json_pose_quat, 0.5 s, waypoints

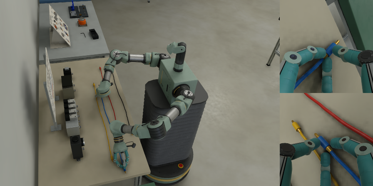R 538 -233 17, 3 -70 -71, -2 71 -70, 22, tips 0 -20 147, 17 7 146, -16 7 146. L 511 451 14, -3 71 -71, -3 71 71, 12, tips 0 20 146, 10 -4 144, -10 -4 143. Base. Camera 725 1286 1400, -24 -70 -67, -96 27 6
{"right": {"position": [0.538, -0.233, 0.017], "rotation": [0.009, -0.016, 0.925, -0.381], "gripper": 0.022, "thumb": [0.000, -0.020, 0.147], "index": [0.017, 0.007, 0.146], "middle": [-0.016, 0.007, 0.146]}, "left": {"position": [0.511, 0.451, 0.014], "rotation": [0.009, 0.022, -0.924, -0.382], "gripper": 0.012, "thumb": [0.000, 0.020, 0.146], "index": [0.010, -0.004, 0.144], "middle": [-0.010, -0.004, 0.143]}, "base": [0.000, 0.000, 0.000]}

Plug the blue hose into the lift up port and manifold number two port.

{"right": {"position": [0.538, -0.233, 0.014], "rotation": [0.008, -0.017, 0.924, -0.381], "gripper": 0.031, "index": [0.019, 0.016, 0.148], "middle": [-0.019, 0.017, 0.148]}, "left": {"position": [0.511, 0.451, 0.013], "gripper": 0.000, "index": [-0.002, -0.001, 0.139], "middle": [-0.001, -0.003, 0.140]}}
